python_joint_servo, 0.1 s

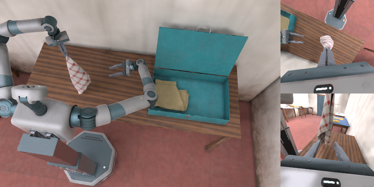R joints 60 56 -74 80 149 -75 -98, 572 -239 1121, -19 93 -32, 98 20 0, 61. L joints 119 20 -85 100 124 -96 -65, 489 15 1424, -7 -6 -100, -53 85 -2, 4. Torso joints 898. Base. Camera -274 -590 2601, 42 5 -91, 14 -99 1
right.servo_j([1.042, 0.978, -1.293, 1.398, 2.596, -1.314, -1.713])
right.gripper.move(0.061)
left.servo_j([2.075, 0.355, -1.491, 1.740, 2.156, -1.672, -1.132])
left.gripper.move(0.004)
torso.move(0.898)
base.move(0.000, 0.000, 0.000)

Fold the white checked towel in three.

right.servo_j([1.045, 0.946, -1.298, 1.345, 2.588, -1.363, -1.742])
left.servo_j([2.078, 0.337, -1.487, 1.745, 2.146, -1.682, -1.229])
left.gripper.move(0.006)
torso.move(0.897)
